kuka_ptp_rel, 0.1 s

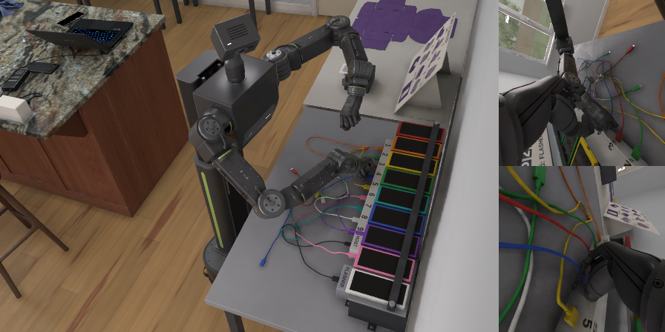R joints 51 10 -73 90 46 -50 -40, 491 145 17, 53 11 -84, -21 98 0, 0, tips 16 31 89, 17 43 91, 5 37 55, -9 35 49, -18 35 44. L joints 98 76 -94 130 112 -54 -59, 401 181 196, 34 -6 -94, 18 98 0, 15, tips 14 -20 91, 14 -59 92, 6 -37 62, -8 -34 56, -17 -33 50. Torso joints 742. Base. Camera 957 -1023 1370, -47 53 -71, 81 57 -11

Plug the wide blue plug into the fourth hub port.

R: PTP_REL {A1 0.00, A2 0.32, A3 0.12, A4 1.39, A5 -0.51, A6 -0.83, A7 0.89}
R: GRIP(11.7)
R: SET_thumb({thumb_x -0.1, thumb_y -2.8, thumb_z -0.1})
R: SET_index({index_x -0.8, index_y 3.1, index_z 0.1})
R: SET_middle({middle_x 0.0, middle_y -0.9, middle_z 2.1})
L: PTP_REL {A1 0.05, A2 0.08, A3 0.02, A4 0.16, A5 -0.05, A6 0.00, A7 0.10}
L: GRIP(15.1)
SET_base({forward 0.3, left 0.0, turn_left -0.02})
